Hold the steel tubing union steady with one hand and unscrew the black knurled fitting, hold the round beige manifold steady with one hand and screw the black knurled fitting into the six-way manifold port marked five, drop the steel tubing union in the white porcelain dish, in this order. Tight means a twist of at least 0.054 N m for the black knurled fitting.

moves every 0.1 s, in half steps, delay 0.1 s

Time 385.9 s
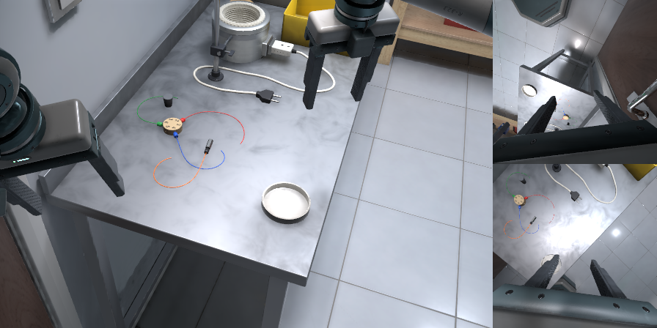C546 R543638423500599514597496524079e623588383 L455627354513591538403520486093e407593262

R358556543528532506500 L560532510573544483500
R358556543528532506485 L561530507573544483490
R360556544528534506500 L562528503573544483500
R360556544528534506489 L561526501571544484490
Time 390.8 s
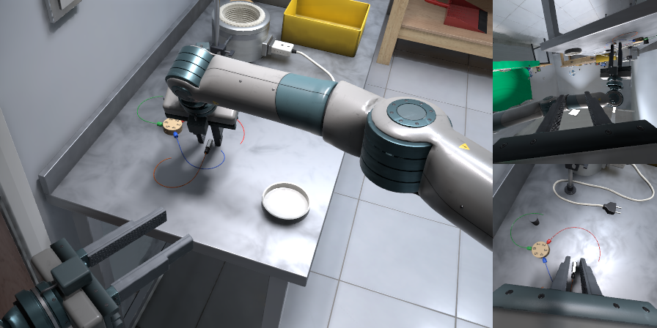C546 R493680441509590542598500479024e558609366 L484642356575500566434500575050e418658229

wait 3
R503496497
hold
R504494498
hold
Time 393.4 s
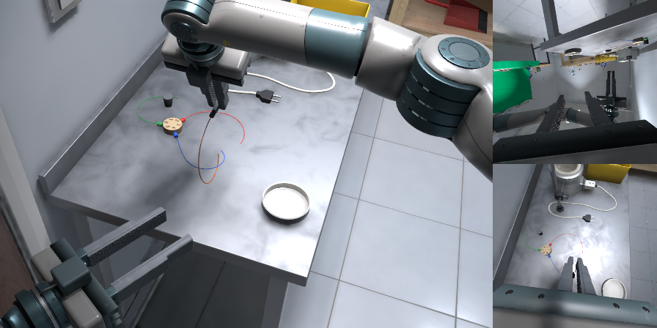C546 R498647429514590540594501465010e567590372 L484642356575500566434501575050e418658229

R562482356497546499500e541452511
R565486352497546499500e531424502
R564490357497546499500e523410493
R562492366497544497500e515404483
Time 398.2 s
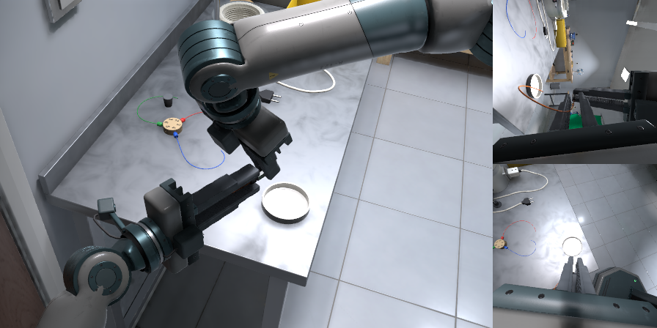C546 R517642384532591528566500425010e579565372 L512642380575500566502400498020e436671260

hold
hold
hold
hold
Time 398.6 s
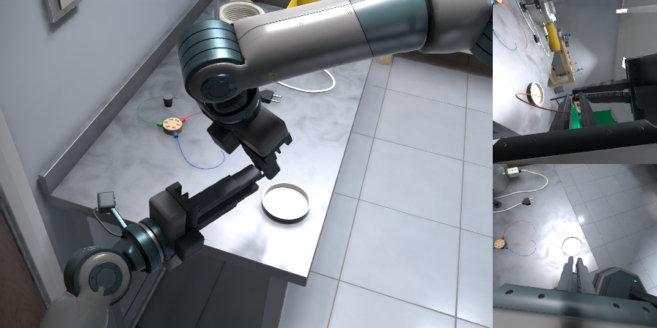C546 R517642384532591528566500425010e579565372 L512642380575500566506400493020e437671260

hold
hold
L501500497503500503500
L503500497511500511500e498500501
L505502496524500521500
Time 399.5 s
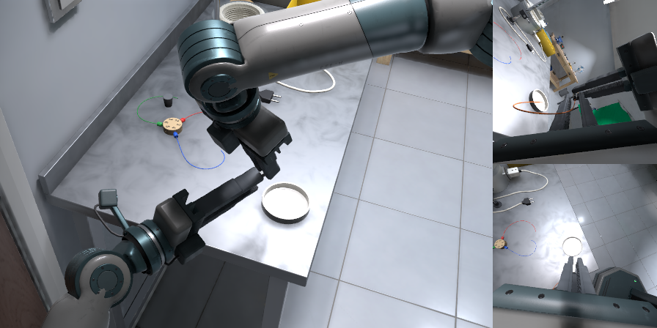C546 R517642385532591528566500425010e579566372 L512643380575500566522406475020e437672259

hold
L504498498501500502480
L504498498500500500500
hold
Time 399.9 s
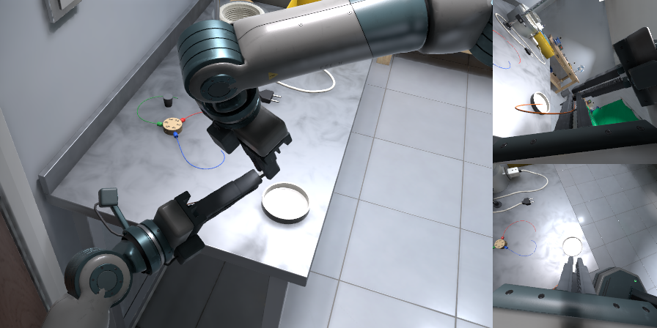C546 R517642385532591528566500425010e579566372 L512643380575500566525407472007e438672259

hold
hold
hold
L502498499464500471500
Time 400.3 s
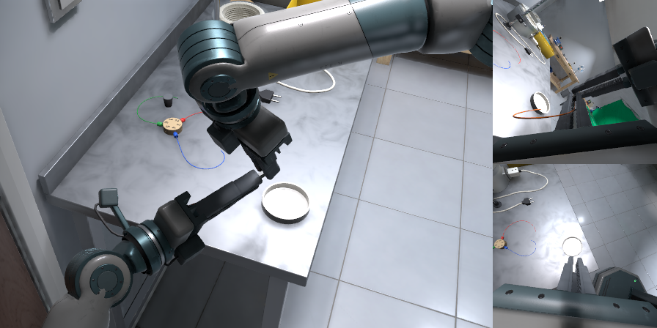C546 R517642385532591528566500425010e579566372 L512643380575500566524407472007e438673259

L502498499430500440500e484482502
L502498499404500419500
L502498499396500411500
L502498499395500409500e475472502
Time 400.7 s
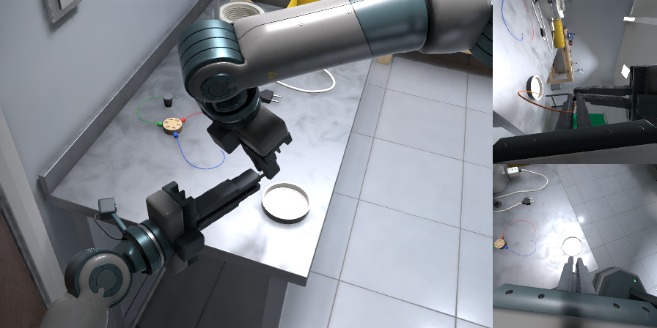C546 R517642385532591528566500425010e579566372 L512643380575500566490401511007e436670259

L504498498394500410500
L502498499394500412500
L502498499394500412500
L502498499394500412500e470462506
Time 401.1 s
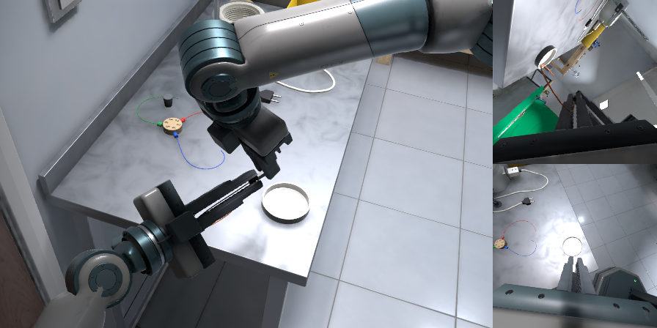C546 R517642385532591528566500425010e579565372 L512643380575499566444445563007e431665259

L504498498394500412500
L504498498394500412500e467452509
L504498498395500409500e467448509
L504498498395502409500
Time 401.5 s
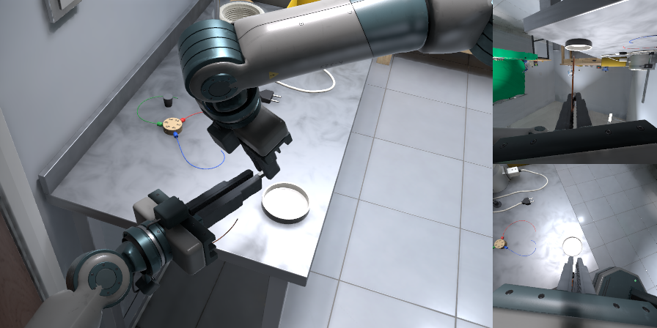C546 R517642385532591528566500425010e579566372 L512643380575499566436525572007e426659260

L502498499394502410500
L502498499394502412500
L504498498394502412500e477452514
L504498498396502411500
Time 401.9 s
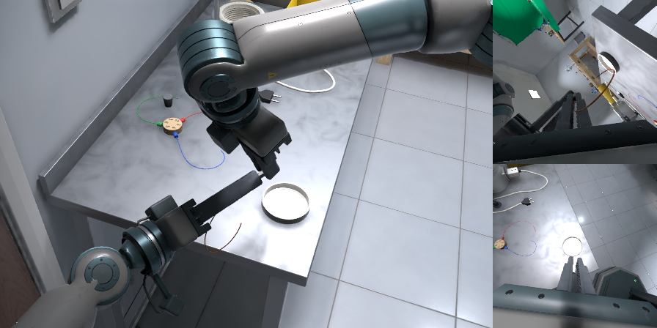C546 R517642385532591528566500425010e579566372 L512643380575500567476593527007e419647261

L504498498396502411500
L504498498396502411500
L504498498399500412500
L504498498400500414500e499488507
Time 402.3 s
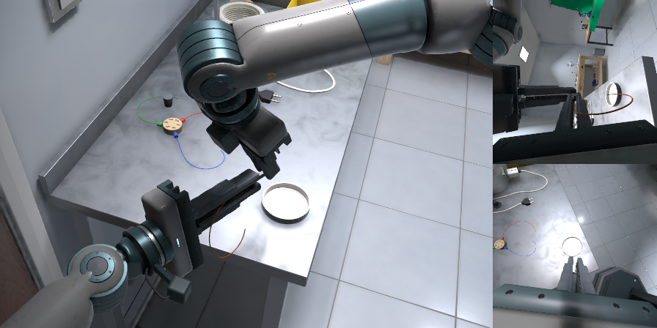C546 R517642385532590528566500425010e579566372 L512643380575500566524594474007e417642263

L504498498402500415500e502500504
L504498498402502415500e503506503
L504498498401502413500e503506503
L504498498401500413500e503504503
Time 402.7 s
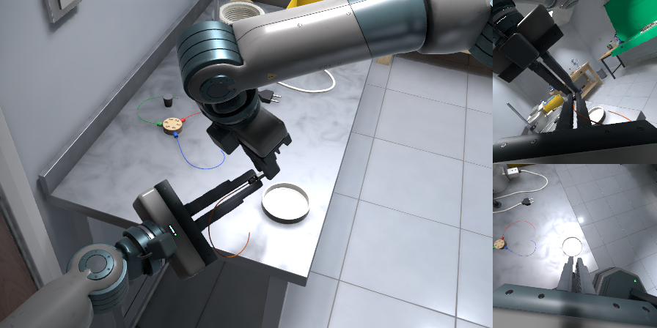C546 R517642384532590528566500425010e579566372 L512643380575501566561540432007e416640263

L504498498401500413500e505508502
L504498498422500431500
L504498498453500459500e505508502
hold
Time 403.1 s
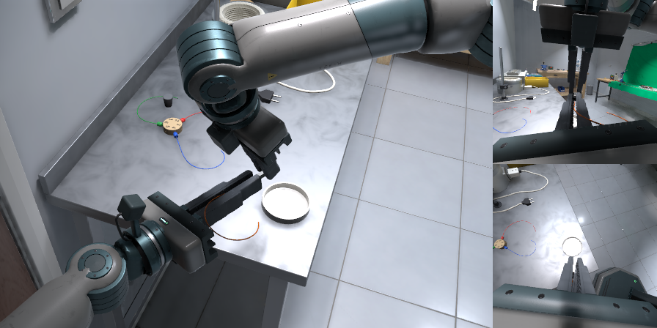C546 R517642384532590528566500425010e579565372 L512643380575500566563468429007e416640263

hold
hold
hold
L504498498500500500514
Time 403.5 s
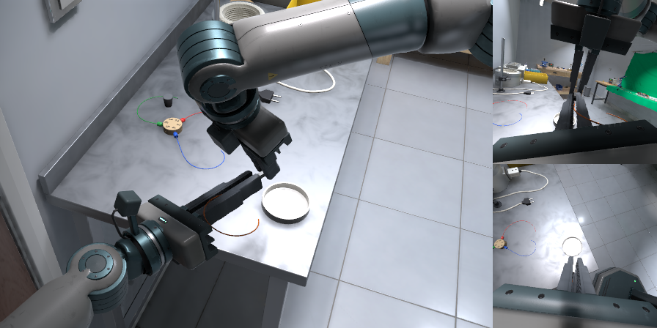C546 R517642384532590528566500425010e579565372 L512643380575500566562465430007e416640263

L504498498500500500510
hold
hold
hold
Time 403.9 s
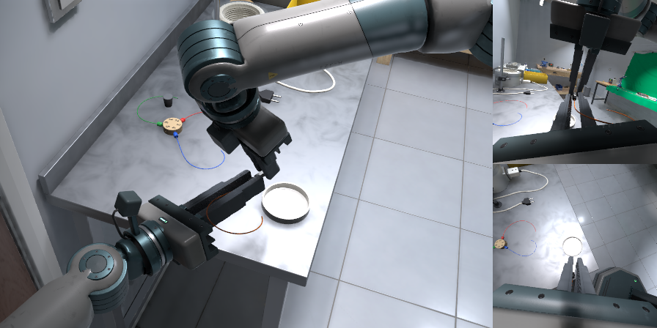C546 R517642385532591528566500425010e579565372 L512643380575500566562465430017e416640263

hold
L502496499509500507500
L502496499536500530500e512526497
L502498499567500557500
L502500499588500576500
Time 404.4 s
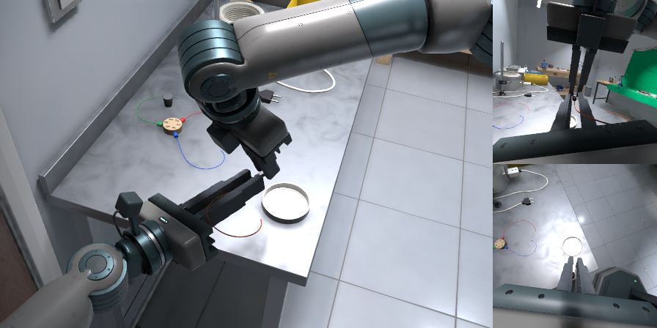C546 R517642385532591528566500425010e579565372 L512642380575500566564473428017e417642263

L502498499599500587500
L502498499602500590500
L502498499604500589500
L504500498604500589500e534558493
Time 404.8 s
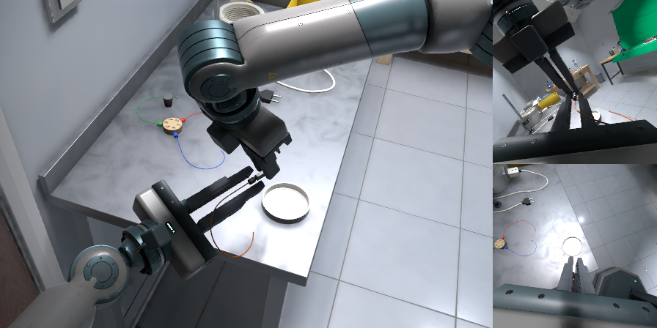C546 R517642385532591528566500425010e579565372 L512642380575500566559546433017e420649261

L504498498605500591500
L502498499605500591500
L504498498605500591500
L502500499605500591500e536548498
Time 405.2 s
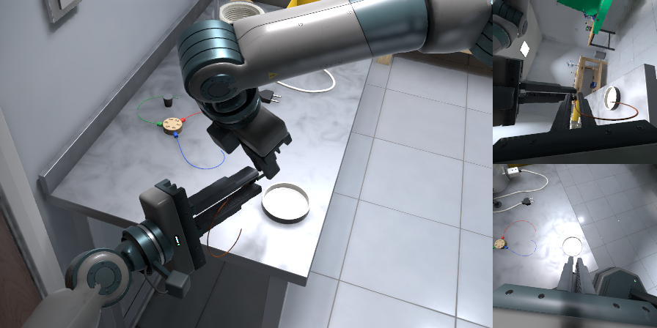C546 R517642384532591528566500425010e579565372 L512642380575500566517597481017e426658260

L504498498605500591500
L502498499606500590500
L504498498606500588500e531534502
L502498499604500589500
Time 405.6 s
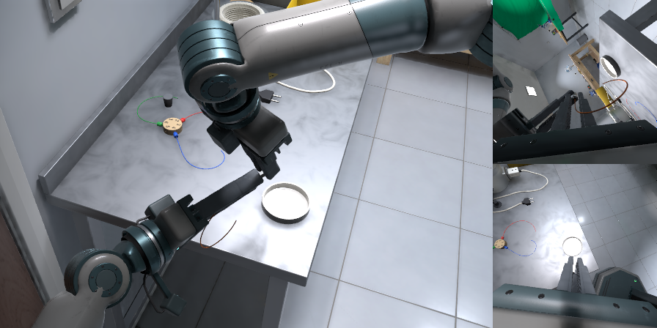C546 R517642385532591528566500425010e579566372 L512643380575500566464584541017e432666259

L502496499605500591500
L502498499605500591500
L502498499606500590500
L504498498606498590500
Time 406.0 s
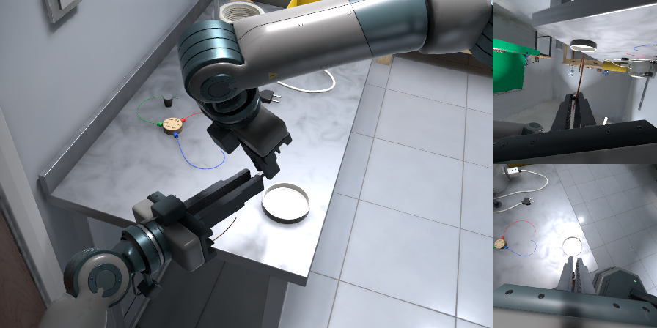C546 R517642385532591528566500425010e579566372 L512643380575500566435516574017e436671259

L504500498605498591500e520516502
L504498498605500591500
L502498499605500591500
L502498499605500591500
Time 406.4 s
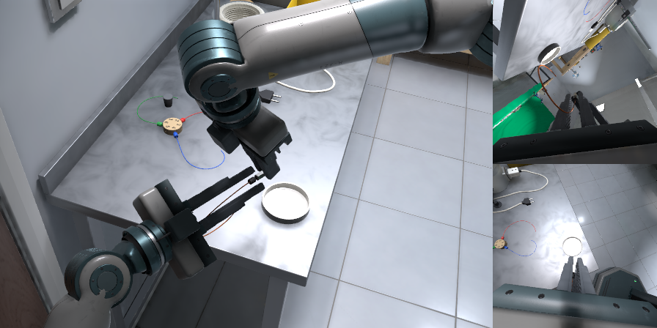C546 R517642385532591528566500425010e579565372 L512643380575500566453429553017e441675260

L502498499606500590500
L502496499606500590500
L504498498601500588500e512508502
L501498497573500563500
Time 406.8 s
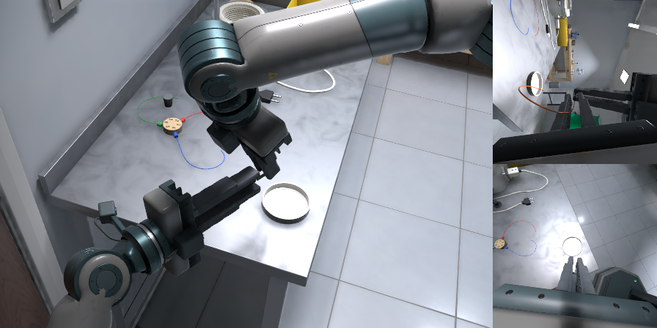C546 R517642385532591528566500425010e579565372 L512643380575500566503400496017e444677260

L501498497540500533500
hold
hold
L504498498
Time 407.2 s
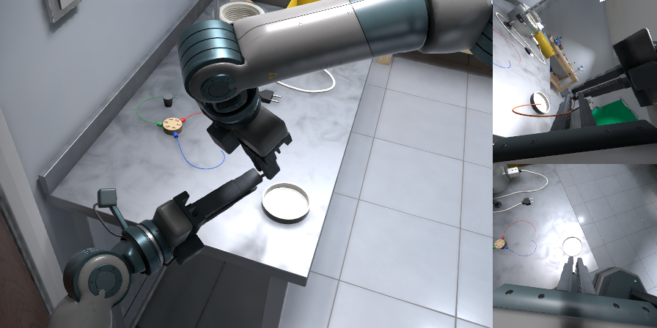C546 R517642385532591528566500425010e579565372 L512643380575500566524407472017e444677260

hold
L504498498500500500483
hold
hold
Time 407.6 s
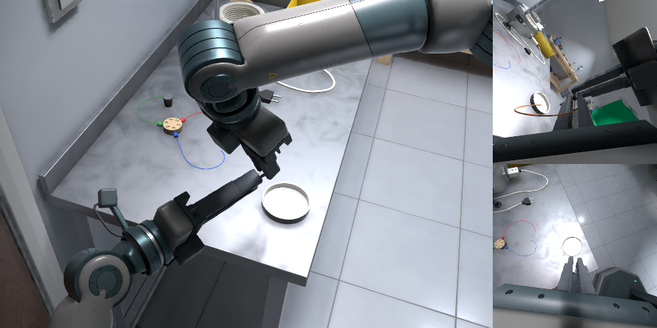C546 R517642385532591528566500425010e579565372 L512643380575500566524407472007e444677260

hold
L502498499484500487500
L502498499450500458500
L502498499420500431500
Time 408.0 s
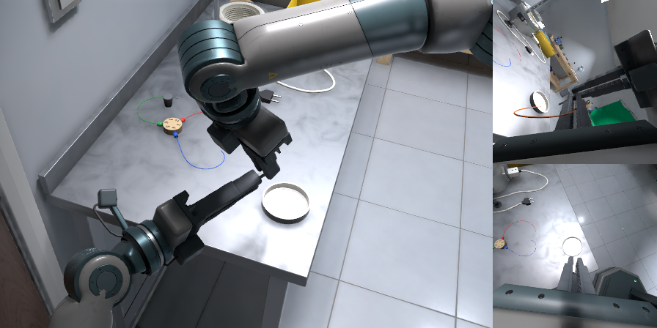C546 R517642385532591528566500425010e579565372 L512643380575500566520405477007e444677260

L502498499403500417500
L502498499397500413500
L502498499396500411500e481486501
L504498498395500409500
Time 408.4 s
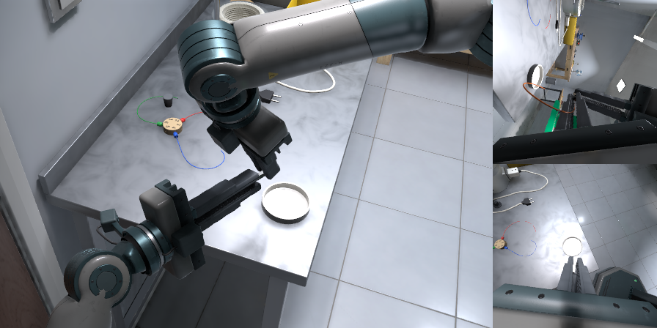C546 R517642385532591528566500425010e579565372 L512643380575500566471410532007e442676259

L504498498395500409500
L502498499394502410500
L504498498394502410500
L504498498395502409500e477478503
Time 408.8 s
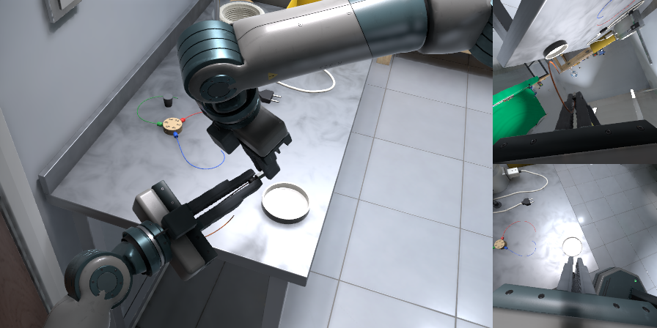C546 R517642385532590528566500425010e579566372 L512643380575500566436472572007e439674259

L504498498395500409500
L502498499395500409500
L504498498395502409500
L504498498395502409500
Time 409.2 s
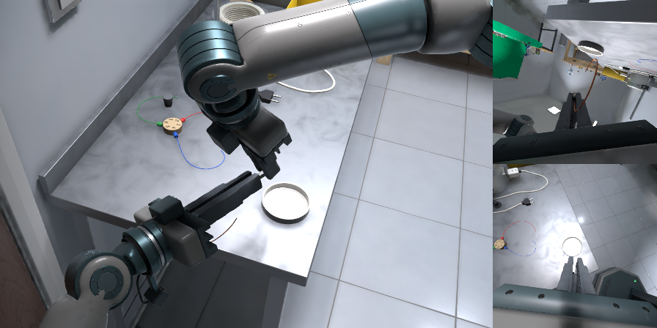C546 R517642385532590528566500425010e579566372 L512643380575500567444553564007e434670259

L504498498395502409500
L504498498395500409500e472464505
L504496498395500409500
L504496498395502409500
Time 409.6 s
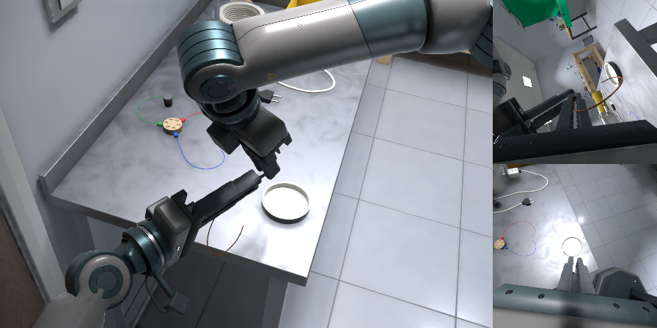C546 R517642385532590528566500425010e579566372 L512643380574500567495600506007e428662259

L504498498395502409500
L504498498396502411500e471454510
L504498498396500411500
L504496498395500409500
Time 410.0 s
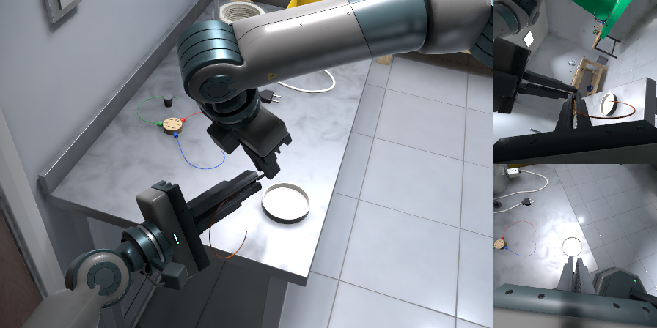C546 R517642385532590528566500425010e579565372 L512643380575500566541579454007e424657260

L504498498395500409500
L504498498395500409500
L504498500396500411500
L504498500412500424500
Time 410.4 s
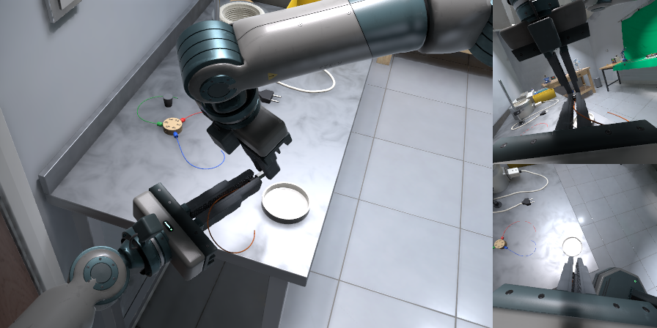C546 R517642385532590528566500425010e579565372 L512643380575500566566507425007e419648261

L504498498443500452500
hold
hold
hold
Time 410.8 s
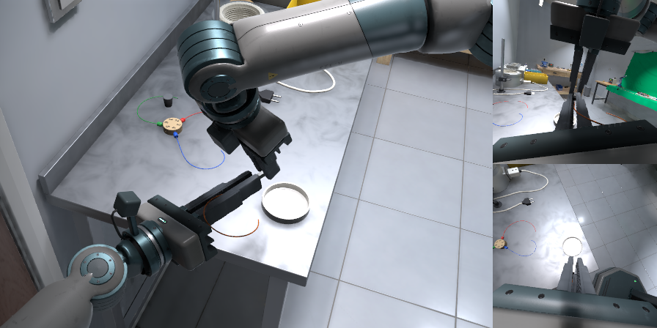C546 R517642385532590528566500425010e579565372 L512643380575500566562465430007e417643262

hold
L504498500501500502514
L504498500501500502510
hold
hold
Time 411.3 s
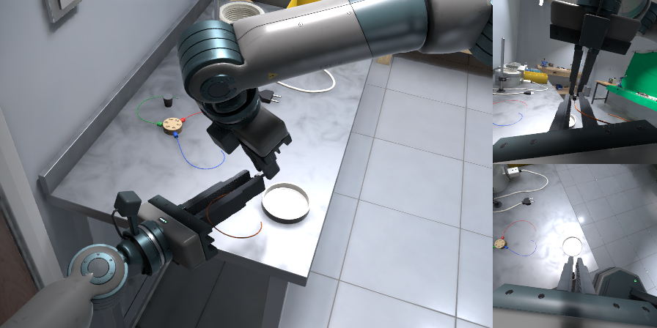C546 R517642384532591528566500425010e579565372 L512643380575501566562465430017e417643262

hold
L501496497
L499496498516500513500
L502498499550500542500
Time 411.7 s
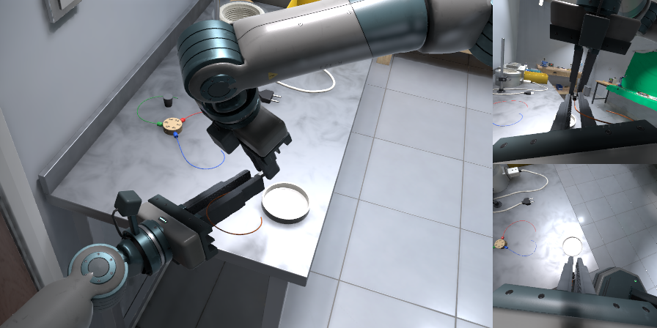C546 R517642384532591528566500425010e579565372 L512643380575501566563468429017e417643262

L502498499580500569500e517538495
L504500498598500585500
L502498499604500589500
L502498499604500589500e532556493
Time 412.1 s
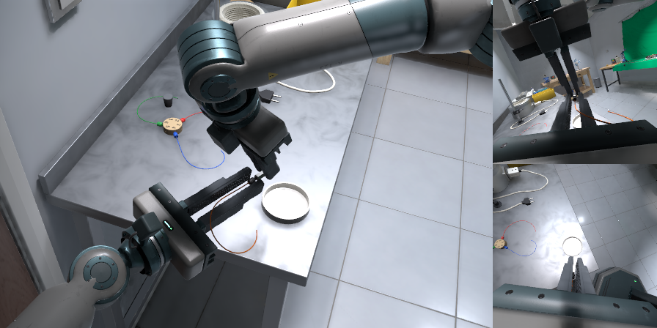C546 R517642385532591528566500425010e579566372 L512643380575500566562536430017e420650261

L502498499604500589500
L502498499605500591500
L502500499605500591500
L504498498605500591500e536548498
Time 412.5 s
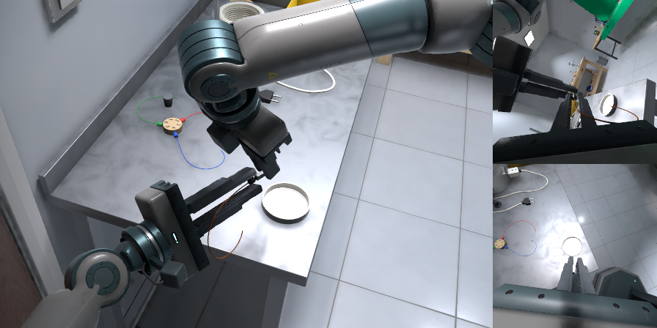C546 R517642385532591528566500425010e579565372 L511643380575500566524593473017e426659259

L504498498605500591500
L504498498605500591500
L502498499605500591500e532536500
L502498499606500590500
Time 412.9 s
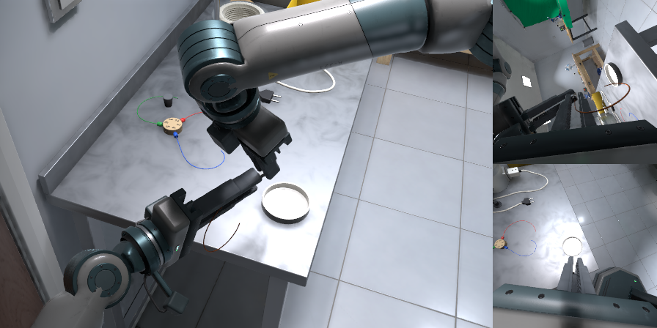C546 R517642385532591528566500425010e579565372 L512643380575500566476593527017e430665259

L502498499606500590500e527528502
L504498498606500590500
L502498499605498591500
L504498498605500591500
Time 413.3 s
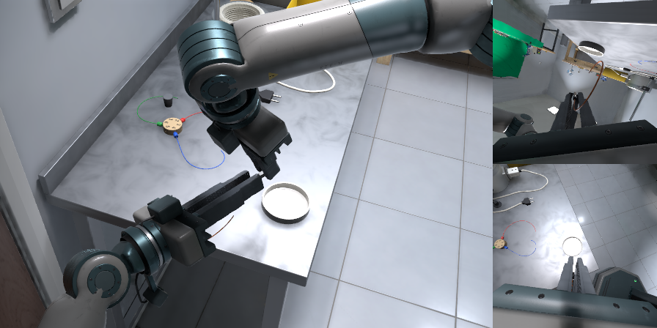C546 R517642385532591528566500425010e579566372 L511643380575500566438535570017e435670259

L504498498605500591500
L502498499605500591500
L502498499605500591500
L502498499606500590500e517512504
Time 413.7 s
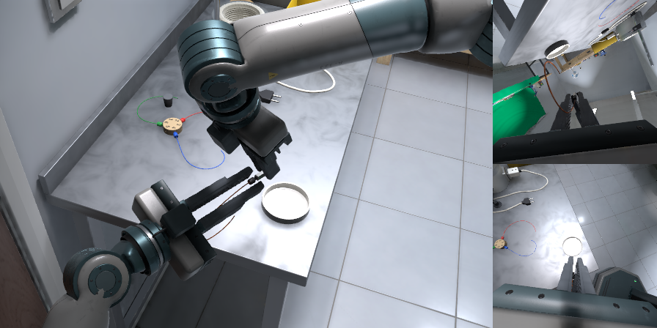C546 R517642385532591528566500425010e579565372 L512643380575500566441454567017e439674259

L504498498606500590500
L502498499606500590500
L502498499605500591500
L502498499605500591500
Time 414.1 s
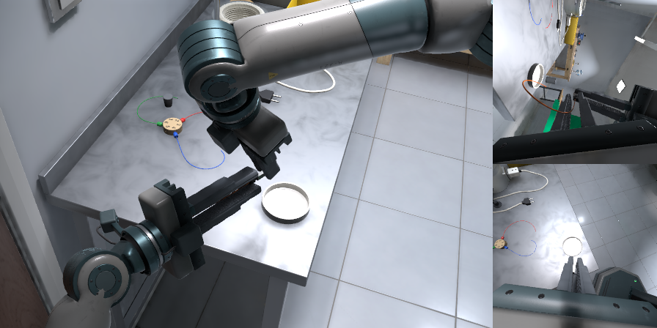C546 R517642385532591528566500425010e579565372 L512643380575500566483403519017e442676260

L502498499590500576500
L504498498557500548500
hold
hold
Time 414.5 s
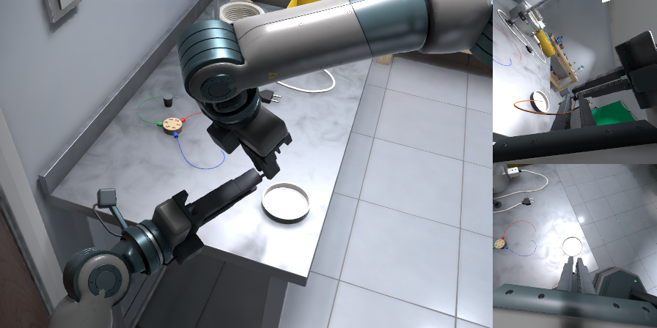C546 R517642385532591528566500425010e579565372 L512643380575500566524406473017e445678260

hold
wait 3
L501498497
hold
hold
